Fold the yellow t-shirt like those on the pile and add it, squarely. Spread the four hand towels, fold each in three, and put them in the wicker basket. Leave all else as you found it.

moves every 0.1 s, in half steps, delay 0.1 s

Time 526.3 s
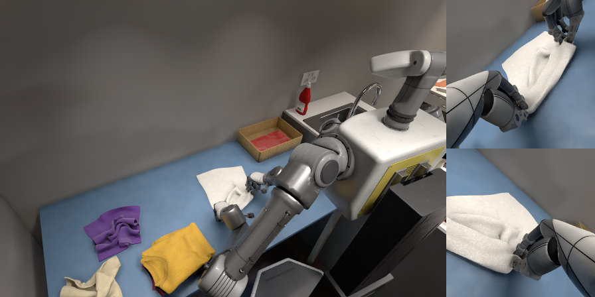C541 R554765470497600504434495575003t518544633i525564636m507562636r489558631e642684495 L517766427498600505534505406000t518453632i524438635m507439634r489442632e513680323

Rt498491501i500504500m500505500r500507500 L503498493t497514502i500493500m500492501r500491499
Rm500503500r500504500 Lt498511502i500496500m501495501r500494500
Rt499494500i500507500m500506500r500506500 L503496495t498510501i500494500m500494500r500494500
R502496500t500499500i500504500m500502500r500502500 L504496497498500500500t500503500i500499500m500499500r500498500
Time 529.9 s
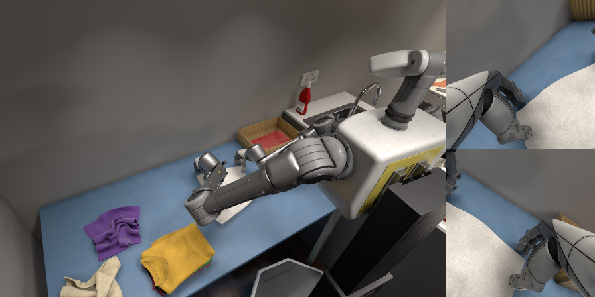C541 R540764512499600503465497594047t513519634i525582635m507583635r489583631e632678493 L490764496500600503538502408047t513481634i525418635m507417635r489417631e497688386

R504518499 L502518500
R504510497 L502510500500500502500
hold
R502500500
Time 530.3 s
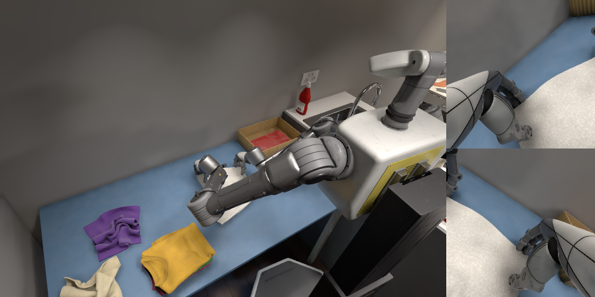C541 R540768512499600503465497594047t513519634i525582635m507583635r489583631e631680491 L490769496499600503538503408048t513481634i525418635m507417635r489417631e499690387

hold
hold
L503498495500498500500
L505498493502496500500
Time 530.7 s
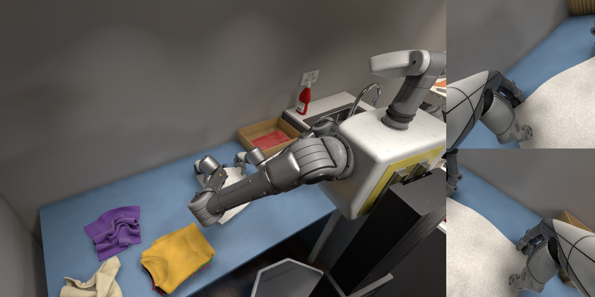C541 R540769512499600503465497594047t513519634i525582635m507583635r489583631e631680491 L490769496499600503538503408047t513481634i525418635m507417635r489417631e499691387

L505496491502494500500
L505496493
L505496495500498502500t500501500
L504498497
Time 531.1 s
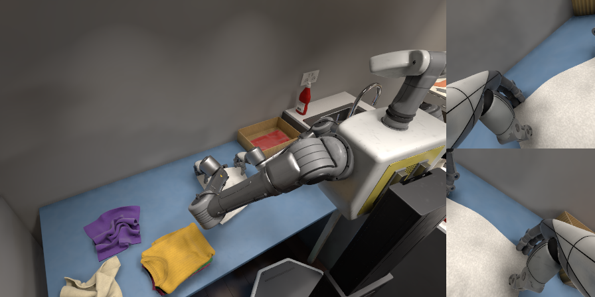C541 R540769512499600503465497594048t513519634i525582635m507583635r489583631e631680491 L491768495499600503541503409047t513481634i525418635m507417635r489417631e500692385

hold
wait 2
L502500500
R502502498 L502502500
Rt500501500
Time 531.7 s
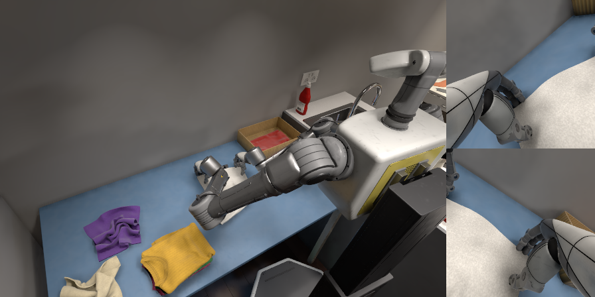C541 R540769512499600503465497594048t513519634i525582635m507583635r489583631e631680491 L491769494498600503541504409048t513481634i525418635m507417635r489417631e501692385

R504502497t500503500i500499500m500499500r500498500 L502502500t500498500i500501500m500501500r500502500
R502504500t500505500i500498500r500496500 L502504500t500496500i500502500r500504500
Rt501513498i499493499m500497499r500494500 Lt501486498i499507499m500504499r500505500
Rt502521496i499489498m500495499 Lt502476495i499512498m500506499
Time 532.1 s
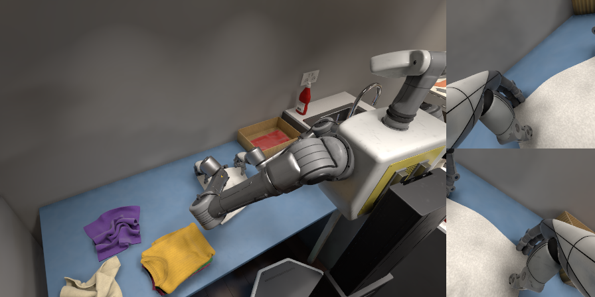C541 R540769512499600503465497593045t514520634i525581635m507582635r489581631e630680490 L491769494498600503541504409046t514480634i525419635m507418635r489420631e501692386

Rt502524494i499487498m500493499r500496500 L502504500t502474494i499513498m500508499r500503500
Rt501518495i499490498m500493499r500496500 Lt501482495i499511498m500507499r500504500
R504502499t499505499i500495500m500495500r500495500 Lt499495500i500505500m500505500r500506500
Rt498496502i500499500r500495500 L504502497t498504502i500501500r500506500
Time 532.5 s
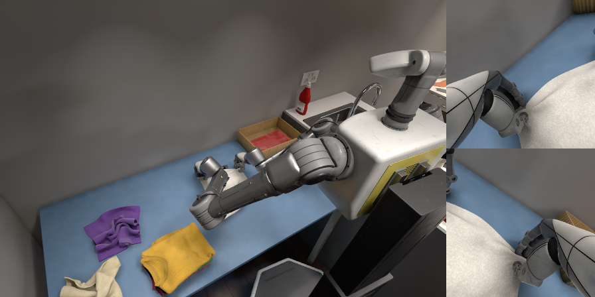C541 R540769512499600503465497594013t518543629i524569633m507575634r489576631e630681490 L491770495498600503541504409012t518456629i524431633m507425634r489424631e501692386

Rt497493503i500501501r500495500 Lt497508503i501499501r500505500
R504504499t498493503m500499501 L502504498t498507503m500502501r500505500
Rt498494502i501502501r500497500 Lt498506502i501498501m500501501
Rt498494502 L502506498t498506502
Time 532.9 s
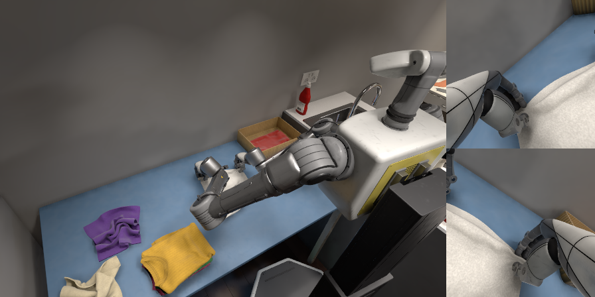C541 R540769512499600504465496593015t517539631i524568634m507573634r489570631e630681490 L491770495498600504541504409014t517460631i524433634m507428634r489430631e501693386

Li500498501
Rt498493502i500503501m500500501r500501500 Lt498507502i500497502m500499501r500498500
Rt498490502i500505501m500502501r500506500 Lt498511502i500494501m500497500r500494500
Rt498488502i500507501m500503501r500508500 Lt498513502i500492501m500495501r500491500
Rt498488502m500504501 Lt498513502i501492501
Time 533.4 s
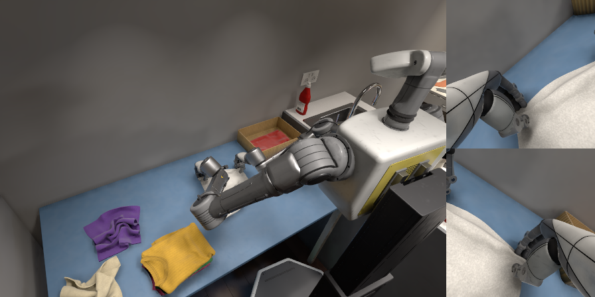C541 R540769512499600504465496593019t516536632i524570635m507573635r489570631e630681490 L491769495498600504541504409017t516463632i524431635m507428635r489430631e501693386

Rt498488502i501505501 L501506496t498512502i501493501m500496501
Rt498488502i501504501m500503501 Lt498512502
R504504499t498487502 Lt498512501i500496500m500497500
Rt499493501i500499500m500499500r500498500 Lt499506501i500501500m500501500r500502500
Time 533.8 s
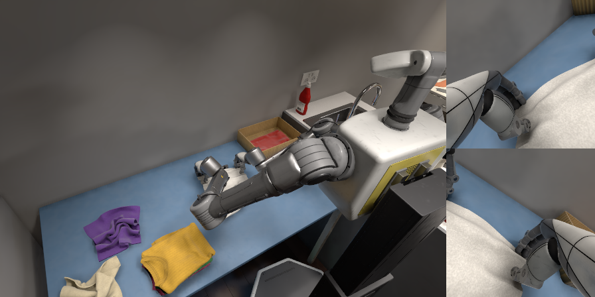C541 R540769512499600503465496594029t515530633i525576635m507575635r489576631e630681490 L491769495498600504541504409030t515470633i525423635m507424635r489423631e501692386

Rt500502500i500497499r500495500 Lt500499500i500503500r500505500
Rt501509499i499494499m500497499r500494500 L501506496t501489498i499508499m500504499r500505500
Rt501515497i499492498m500496499 Lt502479495i499512497m500506498
R504504499t502520495i499490498m500495499 Lt502475493i499513497m500507498
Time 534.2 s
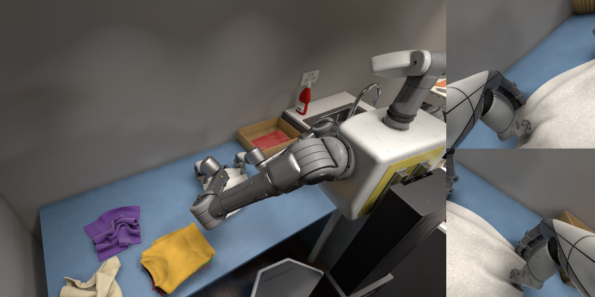C541 R540769512499600503465497593027t515531633i525573635m507574635r489571631e630681490 L491769495498600503541504409025t516468633i525427635m507426635r489428631e501692386

Rt501520493i499489497m500494498r500498500 Lt501482494i499510497m500506499r500502500
Rt500512496m500495499r500498500 Lt500491497m500505499r500503500
R504502499t499502500i500496500r500497500 Lt499498500i500503500m500503500r500504500
Rt498497502i500499500m500499501 L501504496t498502502i500501501m500501501r500504500
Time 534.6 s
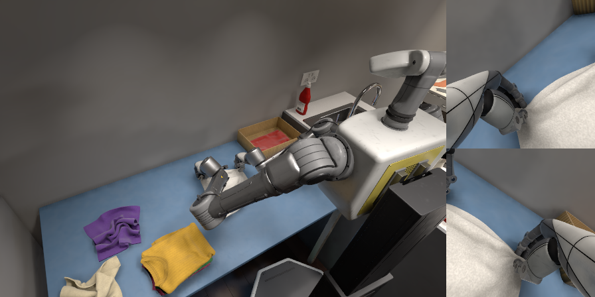C541 R540769512499600503465496594005t518546630i524566633m507568633r489569631e630681490 L491770495498600504541504409004t518453629i524434633m507431633r489431631e501693386

Rt498495502i500499500r500497500 L502506498t498505502i500500501
R504504499t498495502i500500501r500497500 Lt498506503r500503500
Rt498495502i500501501 Li500499501
Rt498494502m500501501 Lt498506502i501498501
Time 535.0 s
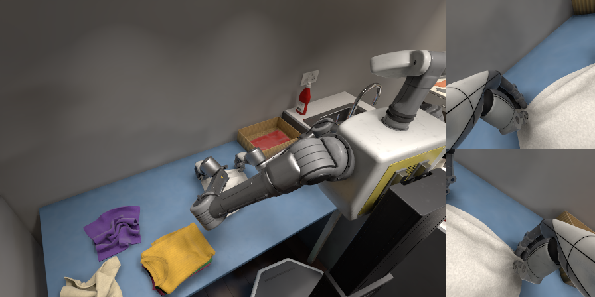C541 R540769512499600504465496593008t517542631i524566634m507568634r489566631e630681490 L491770495498600504541504409006t518456631i524435634m507432634r489434631e501693386

R502506500m500500501r500499500 Lt498506502m500500501r500501500
hold
Rt499495502i501502501m500501501r500501500 Lt499506502i500498501r500499500
R504504499t499493502m500500501r500504500 Lt499507502r500498500
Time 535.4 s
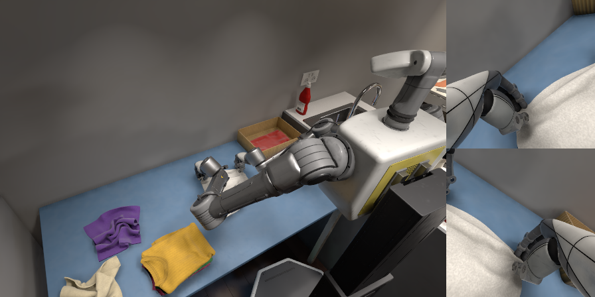C541 R540769512499600504465496594010t517540632i524566635m507567634r489564631e630681490 L491769495498600504541504409009t517458632i525434634m507432635r489436631e501693386

Rt499492502 Lt499508502r500497500
R504506499t499495502i500500501r500501500 Lt499505502i500499501m500501501r500499500
Rt499499501i500499500r500497500 Lt499503501i500499500m500500501r500502500
Rt500509497i499494498m500497499r500495500 L501506496t500493498i500504499m500502499r500504500
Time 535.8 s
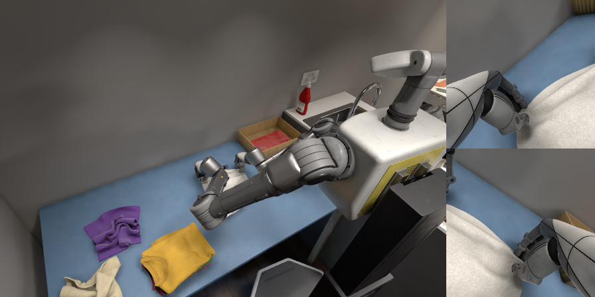C541 R540769512499600504465496594012t517538633i525566635m507567635r489567631e630681490 L491769495498600504541504409010t517459633i524435635m507433635r489433631e501693386

R504506499t502518494i499488496m500494498r500495500 Lt501485495i499509497m500505498r500504500
R504504499t502520492i499488495m500493497 Lt501482493i499511496m500506497
Rt501518493i499489496 Lt501482493i499511496m500506498
Rt501518493i498488496m499495499r500499500 Lt501483492i499511496m499506498
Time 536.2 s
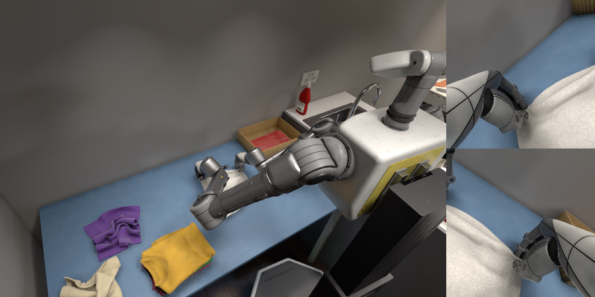C541 R540769512499600503465496594002t518545632i525563634m507563634r489562631e630681490 L491769495498600504541504409002t518454632i525437634m507435634r489438631e501693386

R502504500t501517493m499495499 Lt501483492i498511496r500501500
Rt501518492r500499500 Lt501483492i498512496m499506498
Rt501519492i498487495m500494498r500498500 Lt501483493m500506498
Rt502519492 Lt501483493r500501500
R504504499t502519492 L501508496t501483493m500507498
R504502499t502519492i498486495r500499500 Lt501482492i498513495r500501500
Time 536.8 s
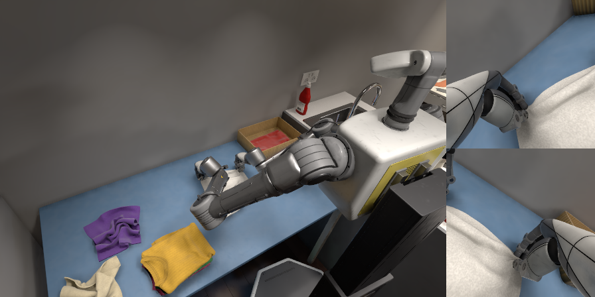C541 R540769512499600503465496593001t518545632i524563635m506562634r489559631e630681490 L491769495498600504541505409001t518453632i525437634m506435635r489439631e501693386

Rt502519492 Lt501482492
Rt502519492m500494498 Lt501482492r500501500
Rt502520491r500499500 Lt501482492
Rt502520491 Lt501482492
Rt502520491i498485494m499493497 Lt501482492
Rt502520491 Lt501482492
Rt502520491 L501506496t501482492m500507497
R502496500t502520491 L501500496t501482492
R502486500t502520491 L503490495t501482492
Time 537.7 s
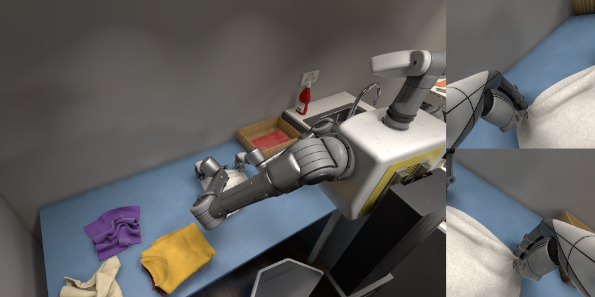C541 R540769512499600503465496593000t518545632i524563635m506562634r489558631e630681490 L491769495498600504541504409001t518453632i525437634m506436635r489440631e501693386

R502478502t502520491 L504480497t501482492
R502470502t502520491 L502470498t501482492
R504464499t502520491 L502464498t501482492
R504462499t502520491 L504460499t501482492
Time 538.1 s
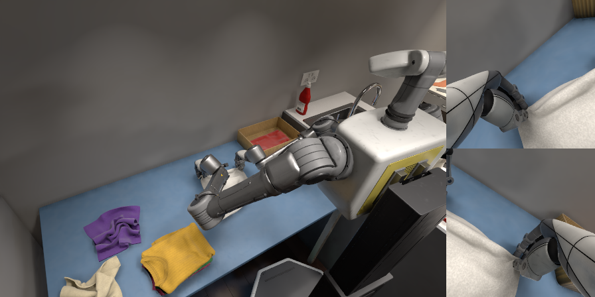C541 R540763512499600503465496594000t518546632i524563635m506561634r489558631e632679493 L491764494498600504541504409000t518453632i525437634m507437634r489440631e499690384

R504458501500498500500t502520491r500499500e503478522 L506456497t501482492
R505454503t502520491e506472525 L505452495t501482492
R507446505502496500500t502520491e511470529 L509446491500502500500t501482492r500501500
R509442503502492500500t502520491e515470530 L513442490t501482492m500507498
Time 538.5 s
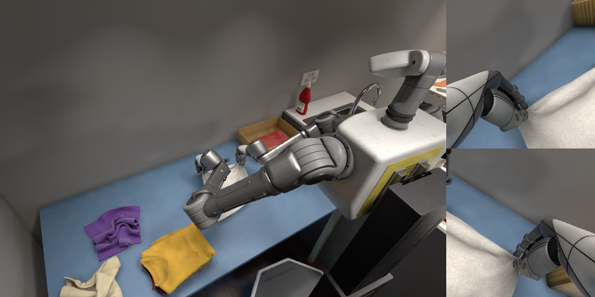C541 R540756513499600504464496593000t518546632i524563635m506561634r489557631e634675497 L491756494498600504541504409000t518453632i525437634m507437634r489440631e496688383

R511436504502492502500t502520491e517466534 L514436488502504500500t501482492
R513434504502492502500t502520491 L514434488502504502500t501482491i498514495
R511432506502492500500t502520491 L515432490t501482491
R511432506502492500500t502519491 L511432494t501481491
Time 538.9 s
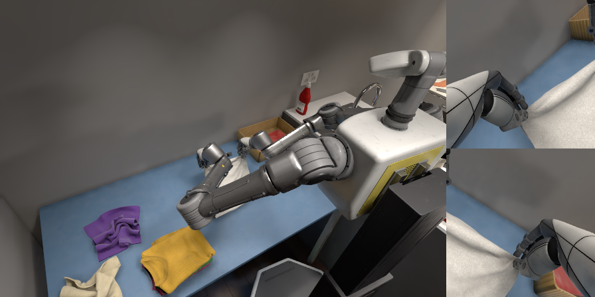C541 R542742514497600506458494591000t518546632i524563635m506561634r489557631e638668505 L494743492498600505539506408000t518453632i525437635m507437635r489441631e492682379

R509430509502492500500t502519491e515458528 L508428501502500500500t502481491i498514495e477462506
R508430511500494500500t502519491e512454526 L507428507t502481491r500501500
R505424517500496502500t502519491e508454525 L502422512500502502500t502481491m499507497
R501422522502496502500t502519491e510452525 L502420514t502480491
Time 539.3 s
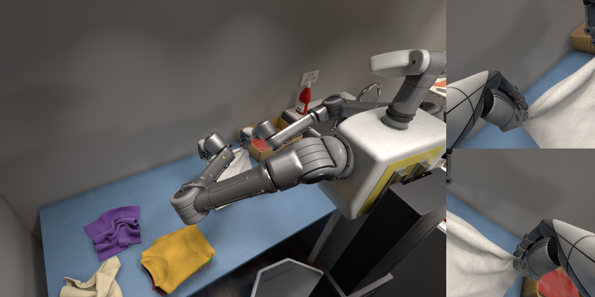C541 R543728516497600506454493588000t518547632i524563635m506561634r489557631e641660511 L495728492498600507539507408000t518453632i525438635m507438635r489442631e487675379

R498416527502494500500t502519491e506448523 L501416520502500502500t502480491
R499416531502494500500t502519491e505446521 L497416523t502480491
R497416533t502519491e503446518 L498416525t502480491i498514494
R495418533500496500500t502519492e504448515 L498418525t502480491
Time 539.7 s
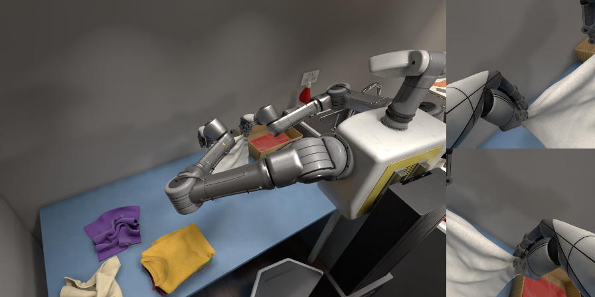C541 R542711523496600508451491586000t518547632i524562635m506560634r489557631e644649516 L495711497497600508539508408000t518453632i525438635m506438635r489442631e483667383

R495422535502496502500t502519492e502450514 L496422525502500502500t502480491
R493426533502494502500t502519492 L496426527t502480491
R493430533t502519491i498484494 L494430527502500502500t502480491
R493434533502496502500t502519491m500494498 L492432528t502480491
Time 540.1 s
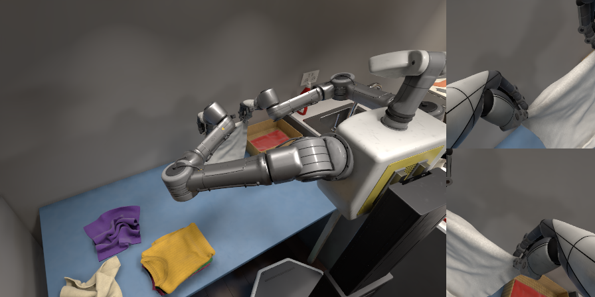C541 R540693531495599509448490585000t518547632i525563635m506561634r489557631e645636519 L493694504496600509539510408000t518453632i525438635m506438635r489442631e479658391

R491438534502496502500t502519491 L491436530502500502500t502480491
R491440536502496502500t502520491e494462503 L491438532t502480491
R490440538502496502500t502520491r500499500e492464501 L489440534504500501500t502480491r500501500
R490444538504496501500t502520491m500494497e490468500 L487444534t502480491i498515495
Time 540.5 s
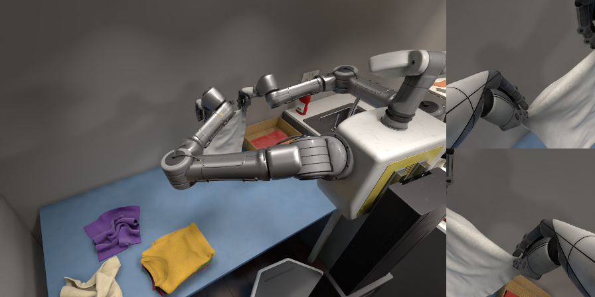C541 R537682538494599510445488583000t518547632i525562635m506560634r489557631e645630520 L491682510496599510538511408000t518453632i525438635m506437635r489442631e478654396

R491456530t502520491e489476498 L488456528t502480491m500508497
R494468523502498502500t502520491e489484498 L493470521502500502500t502480491
R498484511t502520491e496494499 L498484511t502479490
R502494502t502520491 Lt502479490i496514494m500509496r499501500e502502510
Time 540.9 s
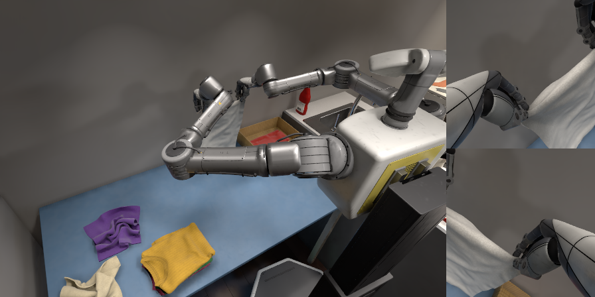C541 R534674544493599511444487582000t518547632i525562635m506560634r489556631e643624520 L488674516495599512538513409000t518453633i526440635m507438635r489443631e478649402

Rt502520491 Lt502479490
Rt502520491i497484494 Lt502479490
Rt502520491 Lt502479490
R504500499t502520491 L502498500t502479490
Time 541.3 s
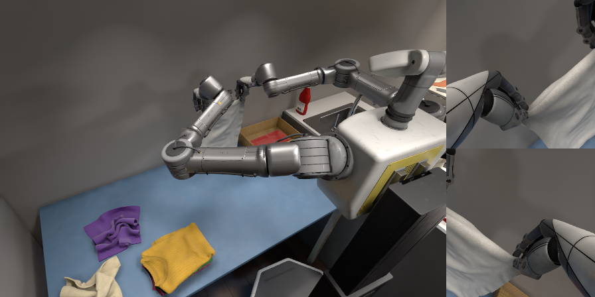C541 R534674544493599511444487582000t518547632i525562635m506560634r489556631e643623520 L488674516495599512538513409000t518453632i525439635m507438635r488444631e478649402

R496502511t502520491 L496500511t502479490
R488506524500500502500t502521490m500493497 L487502522t502479490
R481512533t502521490 L481510531t502479490
R481518533t502521490 L479516532t502479490
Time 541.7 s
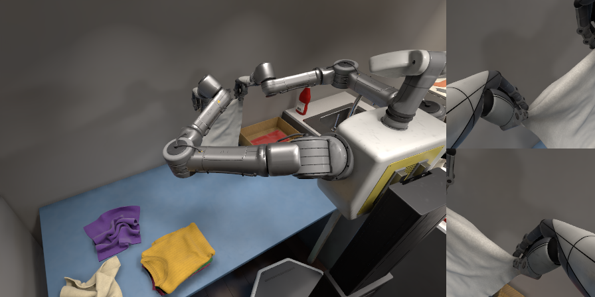C541 R532674547492599511444486582000t518547633i525562636m506560634r489556631e642624520 L486675519495599512538513409000t518453632i525439635m507438635r488444631e479649404

R487524518t502521490 L487520518t502479490
R500528500t502521490 L500524500502500502500t502479490
R513532478t502521490 L513530478t502479490
R525536464t502521490 L522534462t502479490
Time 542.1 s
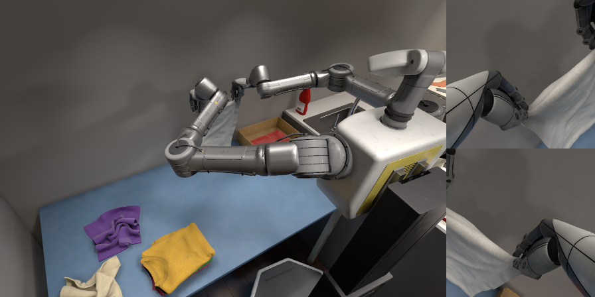C541 R529680550492599511444486582000t518547633i525562636m506560634r489556631e638627518 L484680522495599512538513409000t518453632i525439635m507438635r488444631e480652407

R530538457t502521490 L527536455t502479490
R531538455t502521490 L529536455t502479490
R533538452t502521490e517524503 L531536453t502479490
R533538450t502521490e521522503 L532536448t502479490
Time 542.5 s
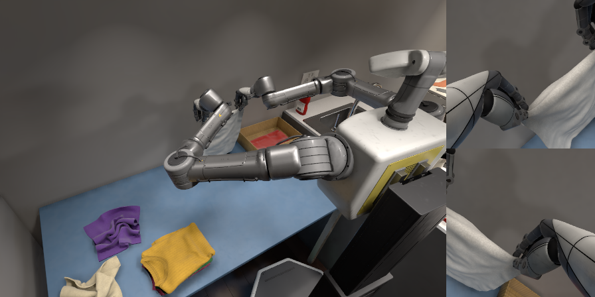C541 R535688541492599512444485582000t518547633i525562636m506560634r489556631e643633519 L489688513494599513538514409000t518453632i525439635m507438635r488444631e480657399

R534538448t502521490e516526501 L534538446t502479490
R536540446t502521490 L534540444t502479490
R536542446t502521490 L534542446t502479490
R536546446t502521490 L536544446t502479490e506520461
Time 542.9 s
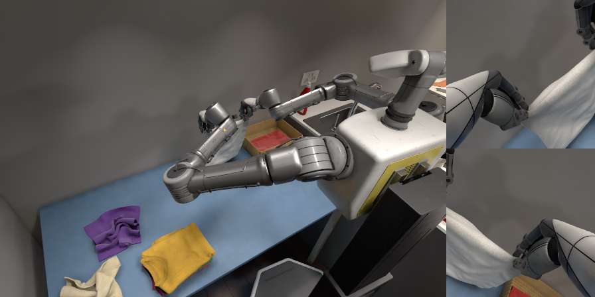C541 R542697530491599512444485582000t518547633i525562636m506560634r489556631e648639520 L496697502494599513538514409000t518453632i525439635m507438635r488444631e481662389

R536548446t502521490 L536548446498500498500t502479490
R536548446498500498500t502521490e511534494 L536550444t502479490
R536552444t502521490e511534492 L536552444t502479490
R536552444t502521490e511538490 L536552444498498500500t502479490
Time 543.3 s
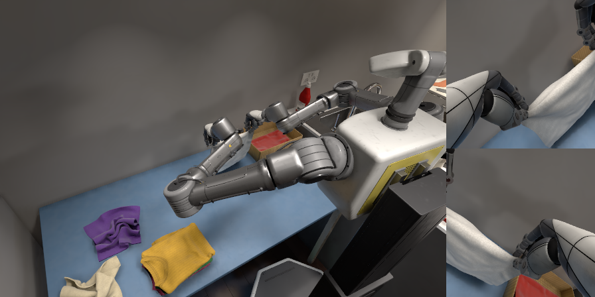C541 R549708518492599511444486582000t518547633i525562636m506560634r489556631e653649519 L504709489495599513538514409000t518453632i525439635m507438635r488444631e483668377

R536554444498500498500t502521490e510542488 L536552444t502479490
R536554446t502521490e510542488 L534554446496500499500t502479490
R534554446498500498500t502521490 L534552446t502479490
R534552448498500498500t502521490 L534552446498498500500t502479490i498515494
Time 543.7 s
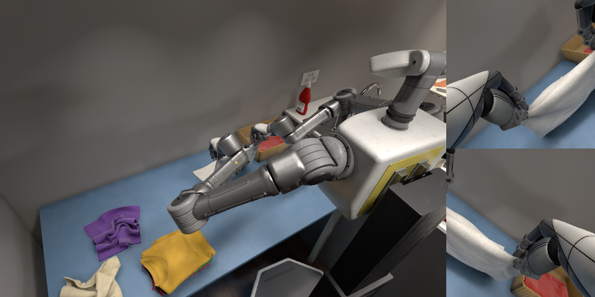C541 R556719508492599510444487582000t518547633i525562636m506560634r489556631e655655517 L510719479495599511539512409000t518453632i525439635m507438635r488444631e486673370

R534552448498500498500t502521490 L534552448498498500500t502479490
R534552448t502521490e509538482 L534552448t502479490
R533550450498500498500t502521490 L531550451498500498500t502479490
R531550453t502521490 L531550451t502479490
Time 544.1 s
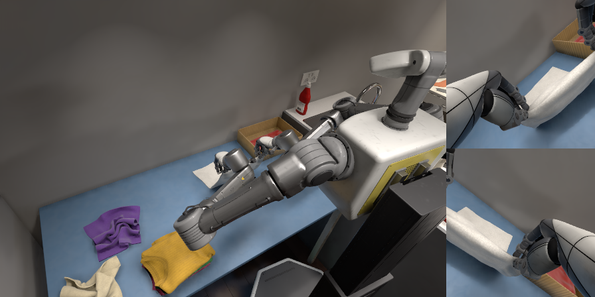C541 R562730497493599509444489582000t518547633i525562636m506560634r489556631e657665513 L517730468496599510540511409000t518453633i526440635m507438635r488444631e492679360

R531550453t502521490 L531550451498498500500t502479490
R531550453498500498500t502521490e507538481 L531550453498498500500t502479490e525520466
R531550453t502521490e505534481 L529550455t502479490
R529550455t502521490e506536477 L529550455498500498500t502479490
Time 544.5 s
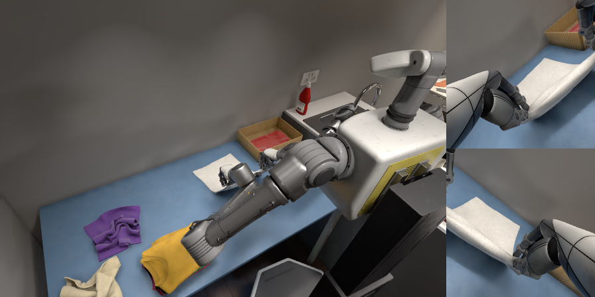C541 R568741487494600508444490582000t518547633i525562636m506560634r489556631e659673509 L523741458496600509541510409000t518453633i526441635m507438635r488444631e498684351

R530550457498502498500t502521490e508538474 L529550455t502479490
R530548457t502521490e508536474 L527548455498498500500t502479490
R528546459t502521490e506534475 L528544457498498500500t502479490
R526542461t502521490e506530477 L524542460t502479490
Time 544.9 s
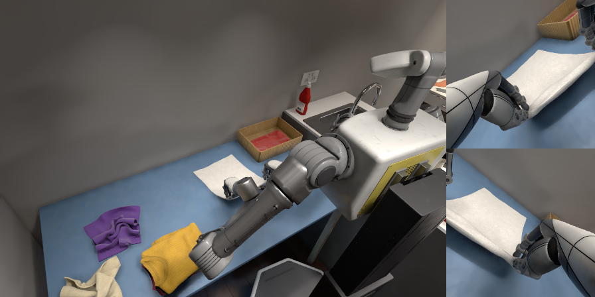C541 R574752478495600507444492583000t518547633i525562636m506560634r489556631e661681504 L528751449497600508541508409000t518453633i526441635m507438635r488444631e505687343

R525538464498502498500t502521490 L523538464498500498500t502479490
R523534466t502521490 L521534464t502479490
R521532468t502521490 L521530466498498500500t502479490
R520528471498500498500t502521490 L520528471498498500500t502479490
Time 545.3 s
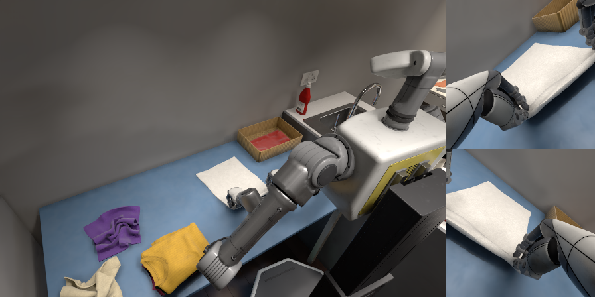C541 R579760470496600506445493583000t518547633i525562635m506560634r489556631e662688498 L533759441497600506542507409000t518453633i526441635m507438635r488444631e510689337

R520526473498502498500t502521490e503516483 L520526473t502479490
R518524475t502521490e502514486 L518524473498498498500t502479490
R515518479t502521490 L513520478t502478490
R510512484t502521490 L510512484t502478490
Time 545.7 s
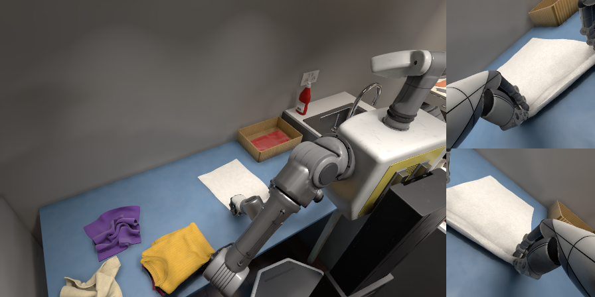C541 R582766464497600505446494584000t518547633i525562635m506560634r489556631e664692494 L536765436498600505543505410000t518453633i526441635m507438635r488444631e515691333

R507506493t502521490 Lt502478490
Rt502521490 Lt502478490
R504498499t502521490 Lt502478490m499509496
Rt502521490 Lt502478490
R502498500t502521490 Lt502478490r500501500
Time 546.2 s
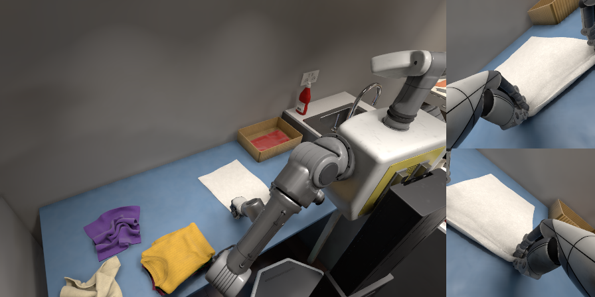C541 R583767463497600505446494584000t518547633i525562635m506560634r489556631e664693493 L537766435498600505543505410000t518452633i526440635m507438636r488444631e517691332

R500492502498500498500t502521490 L502492500t502478490
R501482504t502521490 L500484502498500500500t502478490
R497474509498500498500t502521490 L497476507496498499500t502478490
R492470513496500499500t502521490 L494470511496498499500t502478490
